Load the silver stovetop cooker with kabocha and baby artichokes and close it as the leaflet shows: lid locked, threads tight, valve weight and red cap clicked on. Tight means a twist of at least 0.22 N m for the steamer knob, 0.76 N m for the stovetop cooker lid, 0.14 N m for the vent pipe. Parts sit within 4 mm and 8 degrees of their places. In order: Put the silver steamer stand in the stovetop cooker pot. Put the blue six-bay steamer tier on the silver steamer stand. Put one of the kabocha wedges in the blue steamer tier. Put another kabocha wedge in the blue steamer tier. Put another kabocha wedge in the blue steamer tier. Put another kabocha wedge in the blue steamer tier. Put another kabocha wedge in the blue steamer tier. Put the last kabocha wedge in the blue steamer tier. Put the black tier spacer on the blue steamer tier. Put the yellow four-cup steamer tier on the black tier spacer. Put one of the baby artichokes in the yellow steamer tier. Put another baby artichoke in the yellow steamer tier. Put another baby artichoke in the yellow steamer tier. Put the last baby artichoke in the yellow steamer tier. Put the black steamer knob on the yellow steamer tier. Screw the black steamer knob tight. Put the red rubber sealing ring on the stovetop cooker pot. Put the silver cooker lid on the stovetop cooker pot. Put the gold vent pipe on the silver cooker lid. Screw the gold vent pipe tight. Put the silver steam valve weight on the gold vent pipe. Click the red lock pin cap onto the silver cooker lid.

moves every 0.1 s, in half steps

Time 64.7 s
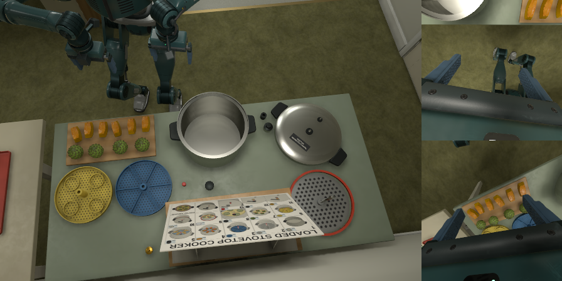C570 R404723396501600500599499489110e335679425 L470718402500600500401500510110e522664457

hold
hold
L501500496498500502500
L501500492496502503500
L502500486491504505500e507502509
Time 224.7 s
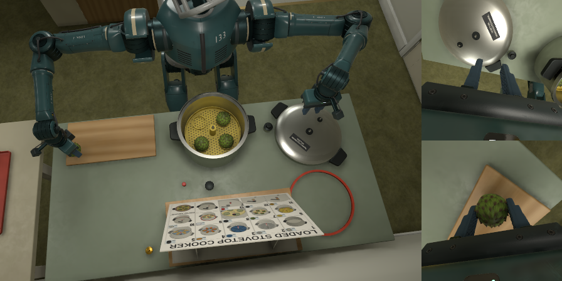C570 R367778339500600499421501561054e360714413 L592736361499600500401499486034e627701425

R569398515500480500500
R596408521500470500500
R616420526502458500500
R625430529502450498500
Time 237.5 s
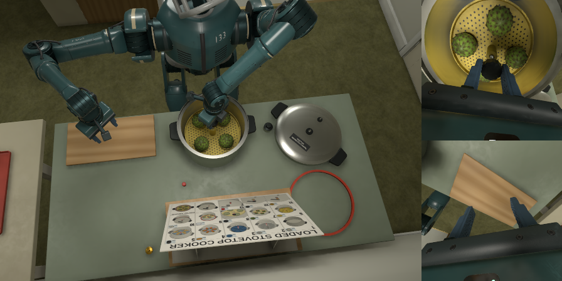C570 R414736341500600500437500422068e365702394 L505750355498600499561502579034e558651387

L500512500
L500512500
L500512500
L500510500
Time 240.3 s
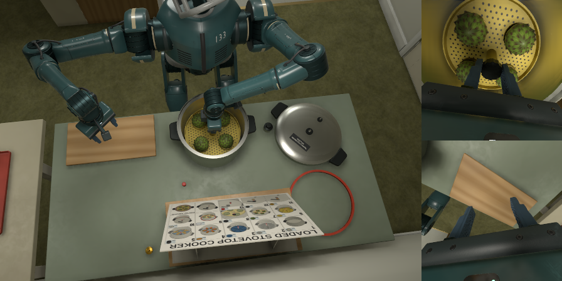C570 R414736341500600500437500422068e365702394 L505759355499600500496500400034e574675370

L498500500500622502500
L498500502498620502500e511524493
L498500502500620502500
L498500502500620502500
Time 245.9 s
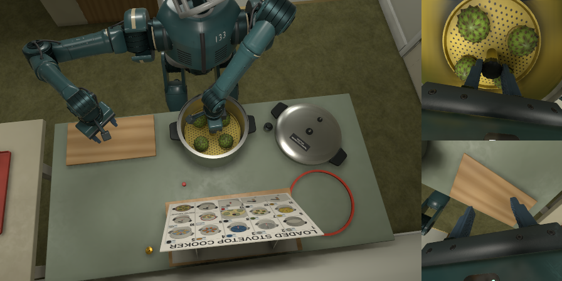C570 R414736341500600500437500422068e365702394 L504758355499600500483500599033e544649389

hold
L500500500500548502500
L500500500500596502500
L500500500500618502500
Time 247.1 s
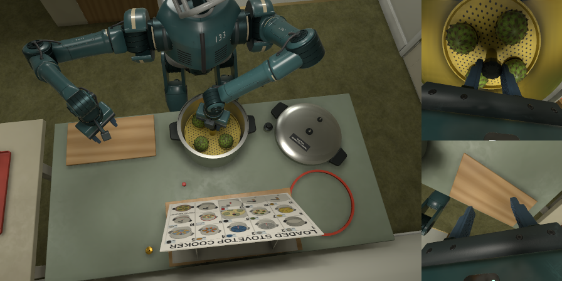C570 R414736341500600500437500422068e365702394 L505758355499600500591501458033e567665375

L500500500500620502500
L500500500500620502500
L500500500500620502500
L500500500500620500500e520532489
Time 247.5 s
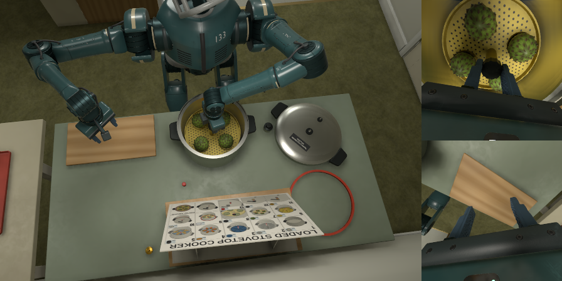C570 R414736341500600500437500422068e365702394 L505759355499600499525500403033e572672371

L500500500500618500500
L500500500500618500500
L500500500500620500500e513526490
L500500500500620500500
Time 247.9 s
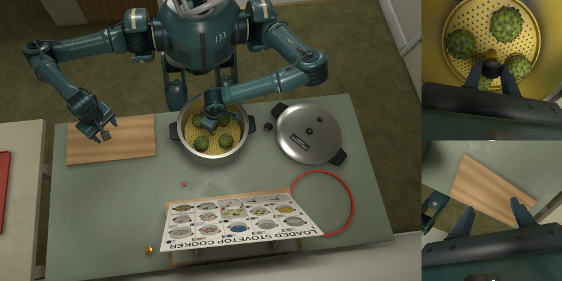C570 R414736341500600500437500422068e365702394 L505759355499600500443499418033e575679369

L500500500500618500500
L500500500500618500500e509524493
L500500500498620500500
L500500500498620500500
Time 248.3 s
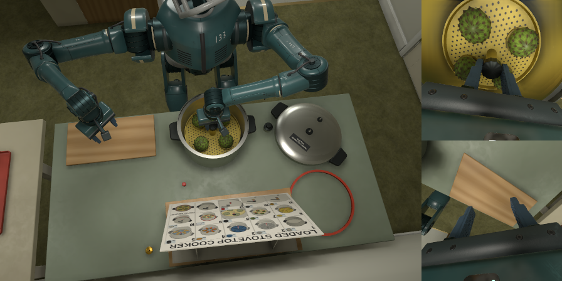C570 R414736341500600500437500422068e365702394 L505759355499600500400499491033e577684367

L500500500500620500500e507520495
L500500500500620500500
L500500500498618500500
L500500500498620500500e504516497
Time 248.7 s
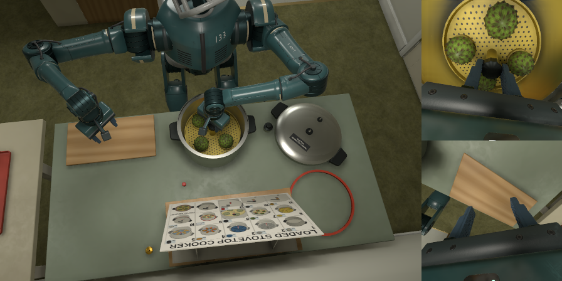C570 R414736341500600500437500422068e365702394 L505759355499600500429499570033e579689366

L500500500500612500500
L498500500500570500500
L500500500498526500500
hold
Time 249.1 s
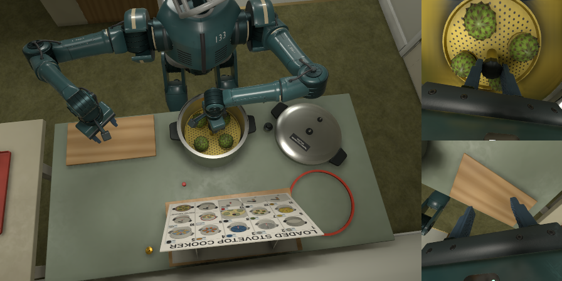C570 R414736341500600500437500422068e365702394 L505759355499600500464499593033e579691366

hold
L500500500500500502510
hold
hold
L500498500
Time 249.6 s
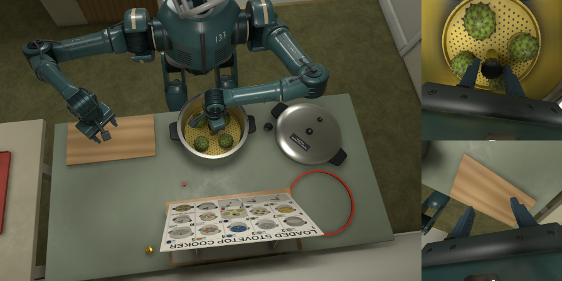C570 R414736341500600500437500422068e365702394 L505759355498600500464499593043e579692366

L500498500498492500500
L500500500500452498500
L500500500500408500500e494484503
L500500500500386500500
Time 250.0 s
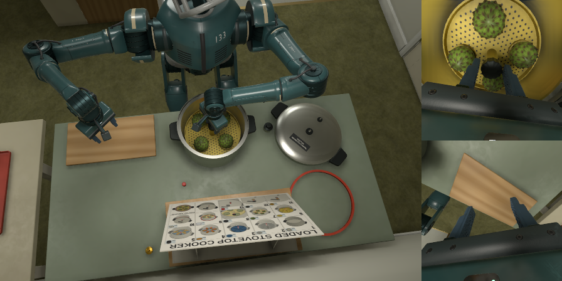C570 R414736341500600500437500422068e365702394 L505759355499600500435499576043e579690366

L500500500502382500500e493478505
L500500500502380500500
L498500500500380500500
L500500500500382500500e493476505
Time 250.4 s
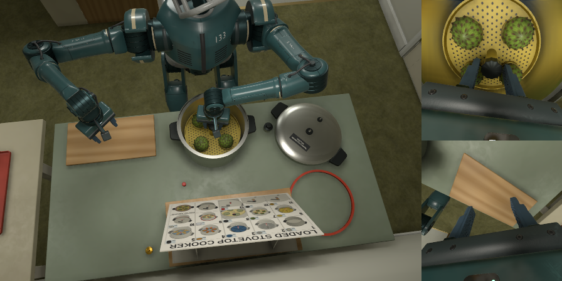C570 R414736341500600500437500422068e365702394 L505759355499600500400499499043e578686367

L500500500500382502500
L500500500500380502500e493474509
L500500500502382500500
L500500500502382500500e489472509
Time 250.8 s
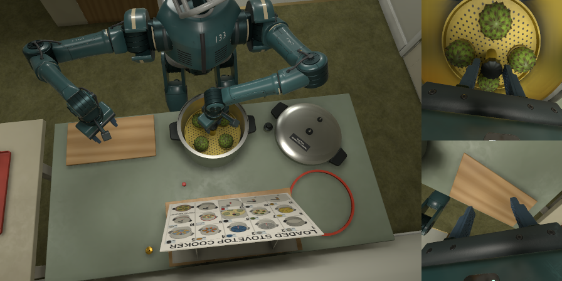C570 R414736341500600500437500422068e365702394 L505759355499600500436499423043e576680369

L500500500500382500500
L500500500500380500500
L500500500500380500500e484470512
L500500500500382500500
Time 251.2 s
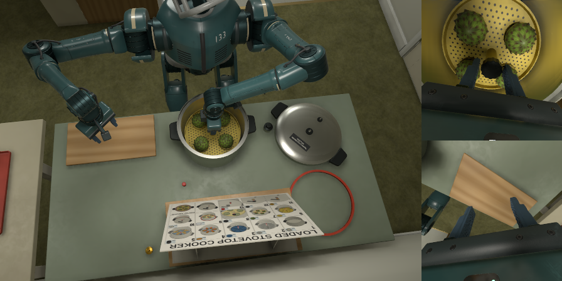C570 R414736341500600500437500422068e365702394 L505759355499600500518500402043e573674371

L500500500500382500500e480466515
L500500500500380502500
L500500500500380500500
L500500500502382500500e473464519
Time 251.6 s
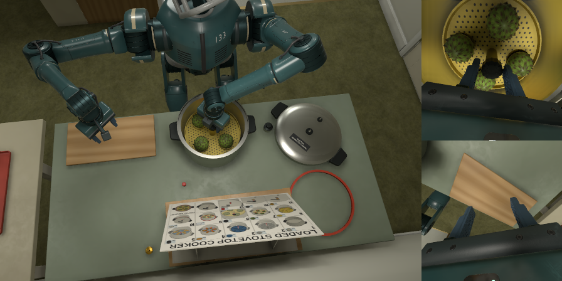C570 R414736341500600500437500422068e365702394 L505759355499600499587501450043e569667374

L500500500500382500500
L500498500500380500500
L500500502500382500500
L500500500500382500500
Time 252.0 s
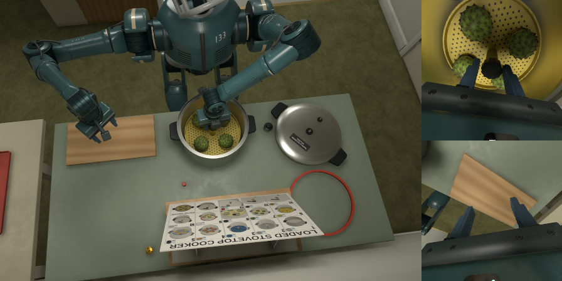C570 R414736341500600500437500422068e365702394 L505759355499600499594502534043e562659378

L500500500500382500500
L500500500500382500500e452464530
L500500500500382502500
L500500500500382500500
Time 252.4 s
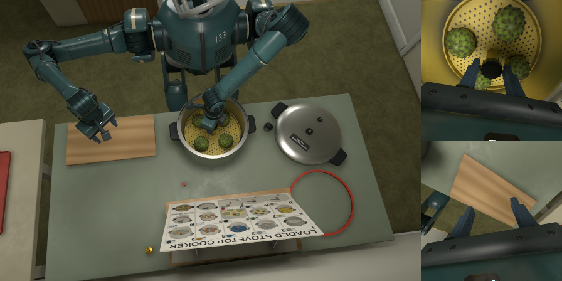C570 R414736341500600500437500422068e365702394 L505759355498600499535502594043e552652385

L500500500502388500500
L500498498500430500500
L500498500500474500480
hold
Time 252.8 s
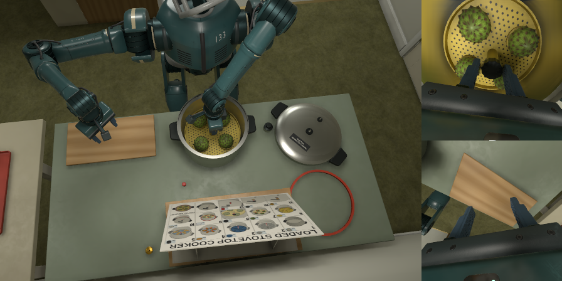C570 R414736341500600500437500422068e365702394 L505758355499600499482501598040e545649389

hold
hold
hold
hold
L500500500500548500500
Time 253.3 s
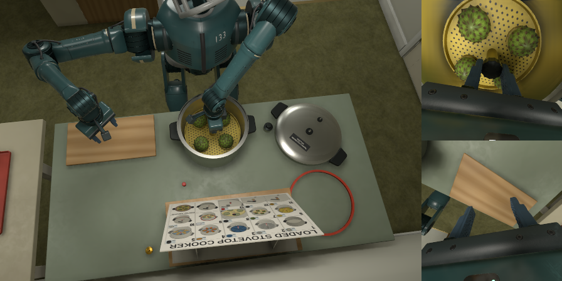C570 R414736341500600500437500422068e365702394 L505759355499600499482501598033e545649389

L500502500500598500500
L500502500500618500500
L500502500500618500500
L500502500500618500500
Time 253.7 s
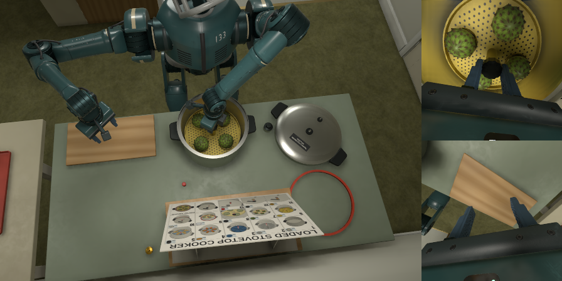C570 R414736341500600500437500422068e365702394 L505759355499600499556501583033e555654383

L500502502500620500500
L500502500500620500500
L500500500500618500500
L500500500500618500500
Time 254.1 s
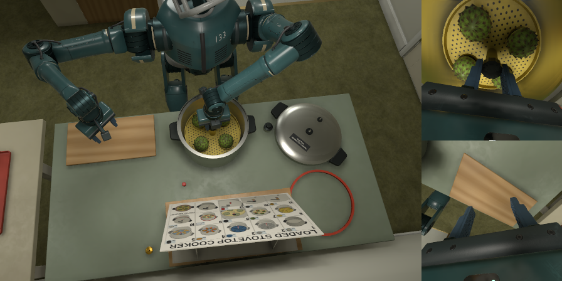C570 R414736341500600500437500422068e365702394 L505759355498600500599502511033e564662377

L500502500500618500500
L500500500500618500500
L500500500500620500500e522532485
L500500500500620500500
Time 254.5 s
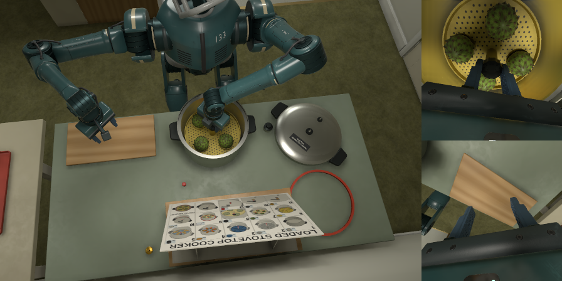C570 R414736341500600500437500422068e365702394 L505759355499600500572501431033e570670373

L500500500498618500500
L500500500498618500500
L500500500498620500500e515528490
L500500500498620502500
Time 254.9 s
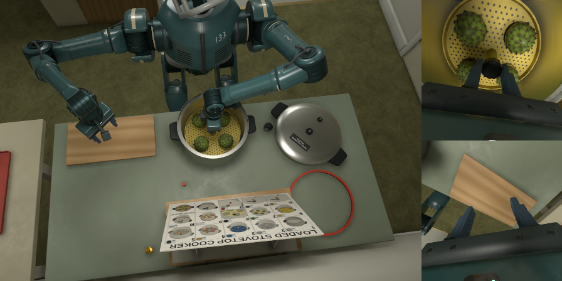C570 R414736341500600500437500422068e365702394 L505759355499600500494500400033e574677370

L500500500498618502500
L500500500498620502500e511522493
L500500500498620502500
L500500500498618502500
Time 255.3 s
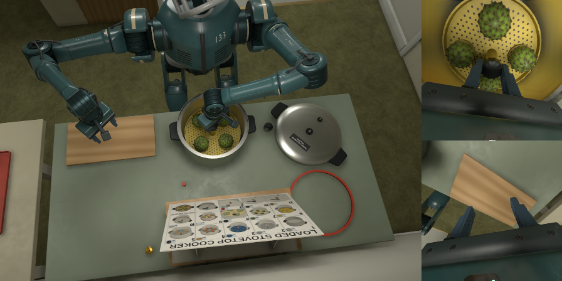C570 R413736341500600500437500422068e365702394 L505759355499600500419499441033e576682368

L500500500500618502500
L500500500500620502500e509522495
L500500500500620502500
L498500500500620502500
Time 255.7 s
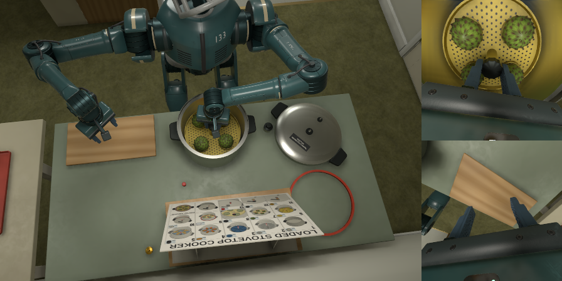C570 R414736341500600500437500422068e365702394 L505759355499600500403499523033e578687366

L498500500500618502500e506518497
L498500500500618502500
L498500500500612502500
L498500500500572502500
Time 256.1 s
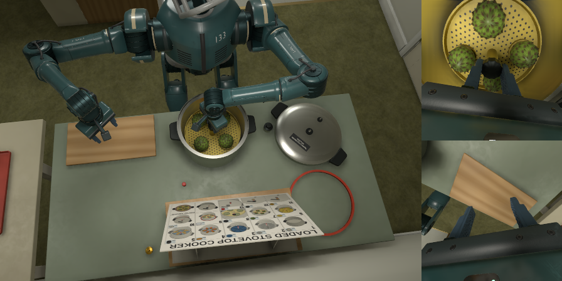C570 R414736341500600500437500422068e365702394 L505759355499600500453500588033e579691366

hold
hold
hold
L498500500500500500510
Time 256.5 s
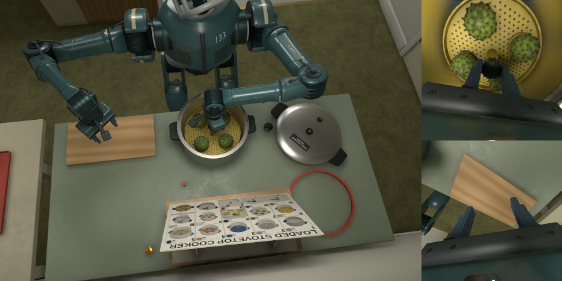C570 R414736341500600500437500422068e365702394 L505759355499600500464500593033e579692365

L500500500
hold
hold
L500500500502474502500
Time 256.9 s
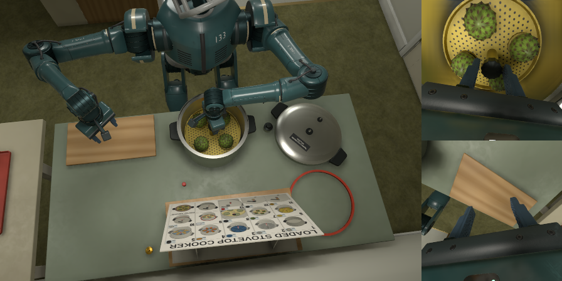C570 R414736341500600500437500422068e365702394 L505759355499600500462500593043e579692365

L500500500502428502500e499486504
L500500500500394500500
L500500502500382498500
L500500502502382500500e493478505
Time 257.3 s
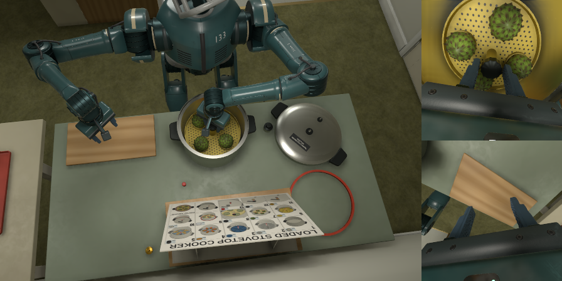C570 R414736341500600500437500422068e365702394 L505759355499600500409499542043e578689366

L500500500502380500500
L500500500502380500500
L500500500500382500500e493478505
L500500500500382500500
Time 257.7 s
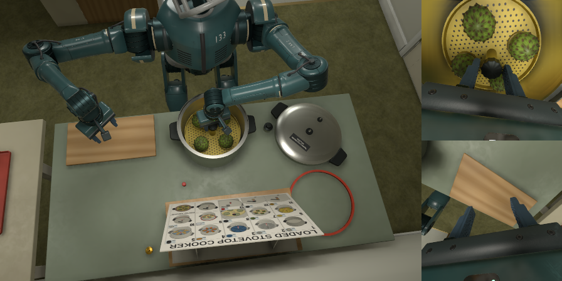C570 R414736341500600500437500422068e365702394 L505759355499600500409499458043e577684367

L500500500502382500500e491474509
L500500500502380500500
L500500500500380500500
L500500500500382500500e487468510
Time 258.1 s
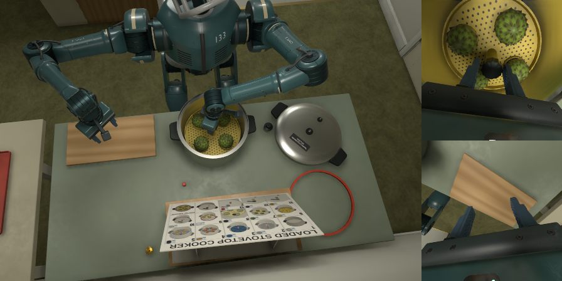C570 R414736341500600500437500422068e365702394 L505759355498600500475500403043e575679369

L500500500500380500500
L500500500500382498500
L500500500502382500500
L500498500502380500500e480466515
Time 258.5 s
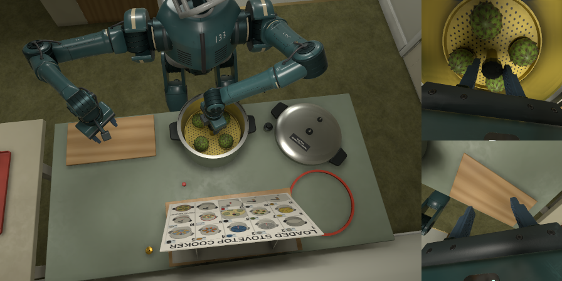C570 R414736341500600500437500422068e365702394 L505759355498600500558502418043e572673371

L500500500500380500500
L500500500500382498500
L500500500500382498500
L500500500500382500500
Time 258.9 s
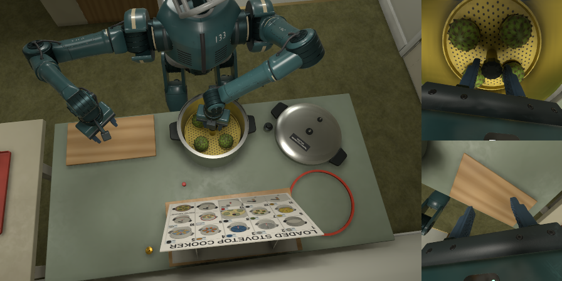C570 R414736341500600500437500422068e365702394 L505759355499600500600501491043e567665375

L500500500500382500500e467462524
L500500500502382500500
L500500500500382500500
L500500500500380500500
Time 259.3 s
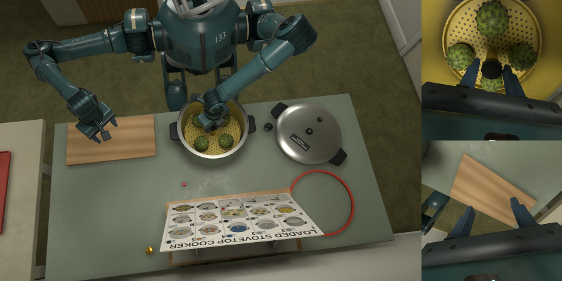C570 R414736341500600500437500422068e365702394 L505759355498600500571502570043e559657380

L500500500502380498500
L500500500502382498500
L500500500500382500500
L500500500500408500500
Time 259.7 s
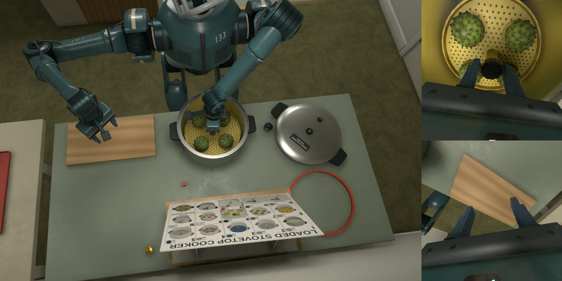C570 R414736341500600500437500422068e365702394 L504759355498600499493500600043e549651386

L500498500500454500500
L500500498500488500480
hold
hold
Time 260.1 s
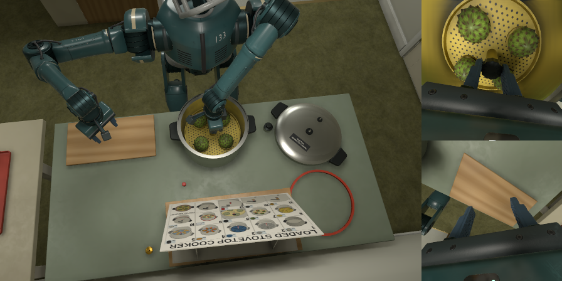C570 R414736341500600500437500422068e365702394 L504759355498600500482500598034e546650388

L500500500
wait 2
L500500500500548500500
L500500502500598500500
L500500502500618500500
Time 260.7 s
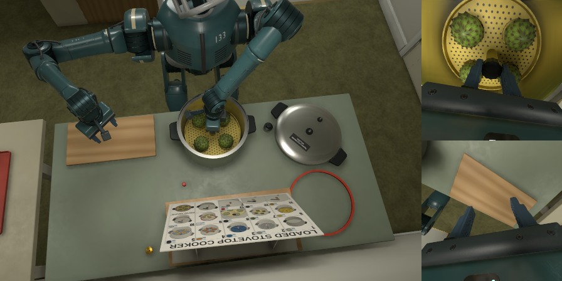C570 R414736341500600500437500422068e365702394 L505759355498600500516500599034e551652385

L500500500500618500500
L500500500500618500500
L500500500500620500500
L500500500500618500500
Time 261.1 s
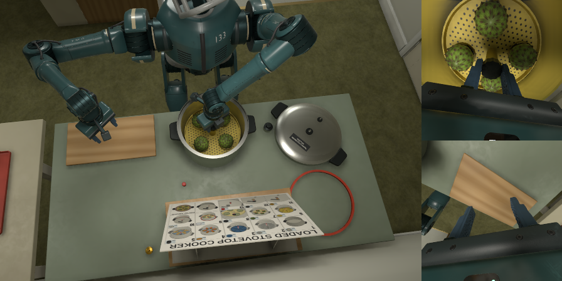C570 R414736341500600500437500422068e365702394 L505759355499600500586501551034e560659379

L500500500500618500500
L500500500500620500500
L500500500500618502500e529532482
L500500500500618502500
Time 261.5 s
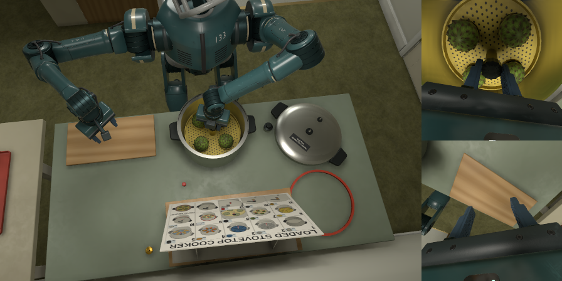C570 R414736341500600500437500422068e365702394 L505759355499600500595501468034e568666374

L500500500500618502500
L500500500500620502500
L500500500500618500500
L500500500500618500500e516530488
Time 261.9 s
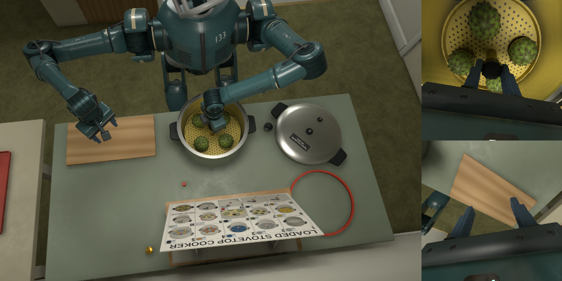C570 R414736341500600500437500422068e365702394 L505759355499600500536500407034e573674370

L500500500500618500500
L500500500502620500500
L500500500502620500500e511526491
L500500502500618500500
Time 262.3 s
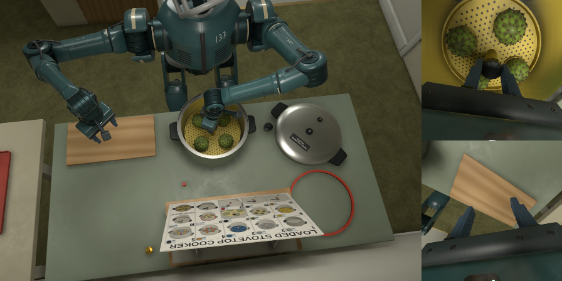C570 R414736341500600500437500422068e365702394 L505759355499600500452499412034e575680368

L500500502500618500500
L500500502502620500500
L500500502500620500500e505520495
L500500500500620500500
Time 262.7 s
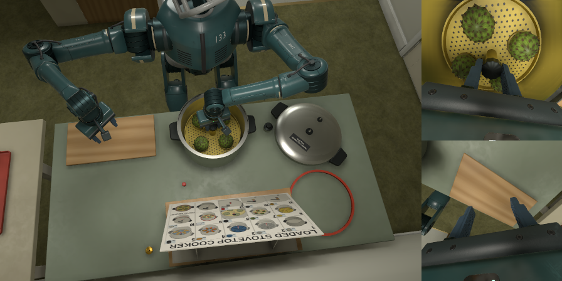C570 R414736341500600500437500422068e365702394 L505759355499600500402499480034e577685367

L500500500500618500500
L500500500500618500500
L500500500500620500500e503516496
L500500500500618500500
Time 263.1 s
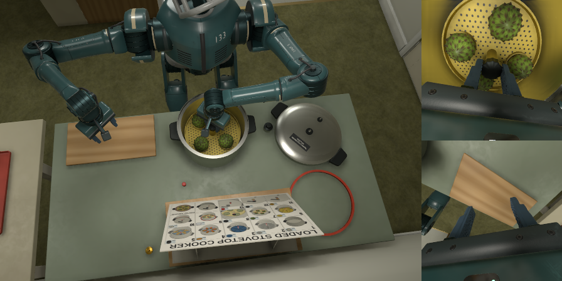C570 R414736341500600500437500422068e365702394 L505759355499600500422499562034e579690366

L500500500500610500500
L500500500500572500500
L500500500500528500500
hold
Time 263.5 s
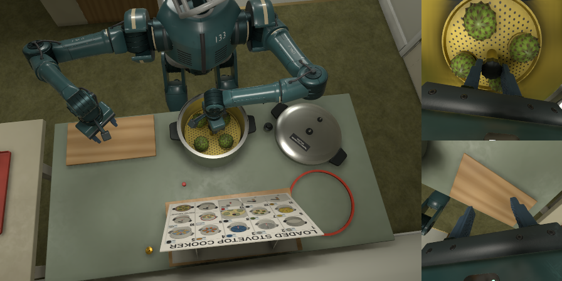C570 R414736341500600500437500422068e365702394 L505759355499600500464499593034e579693365

hold
L500500500500500500510
L500500500500500500509
hold
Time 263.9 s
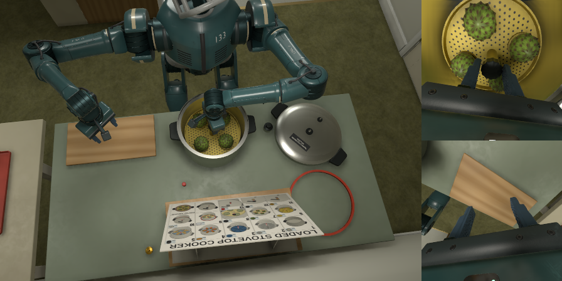C570 R414736341500600500437500422068e365702394 L505759355499600500464499593043e579693365

hold
L500500502500492500500
L500500502500454500500e498488502
L500500500500414500500
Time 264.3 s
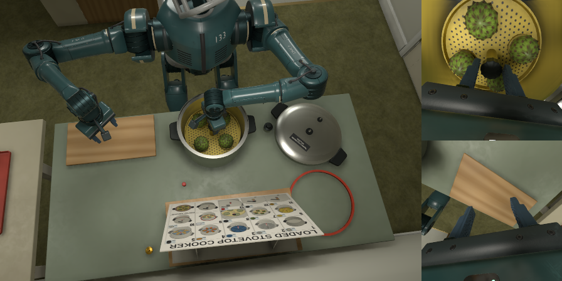C570 R414736341500600500437500422068e365702394 L505760355499600500452499588043e579692365

L500498500500394500500
L500500500500390500500e495480505
L500500500500390500500
L500500500500390500500
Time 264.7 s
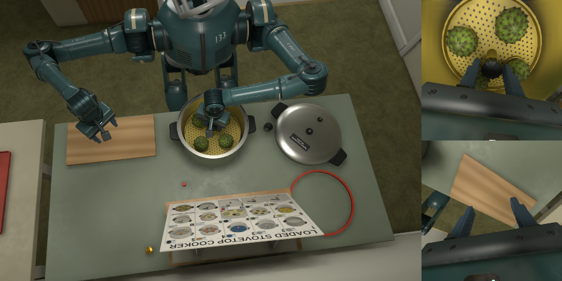C570 R414736341500600500437500422068e365702394 L505759355499600500404499528043e578688366

L498500500500390500500e493476505
L500500500500390500500
L500500500500390500500
L500500500500390500500
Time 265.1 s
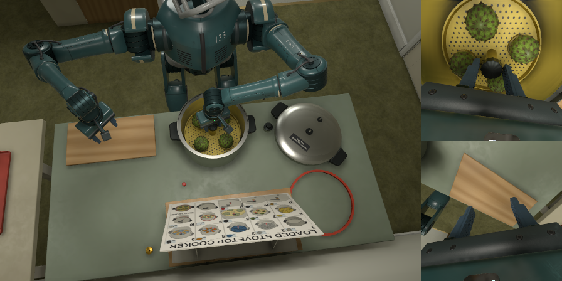C570 R414736341500600500437500422068e365702394 L505759355499600500413499451043e577684367

L500500500500390502500e493476507
L500500500500390500500
L500500500500390500500
L500500500500390500500e488472511
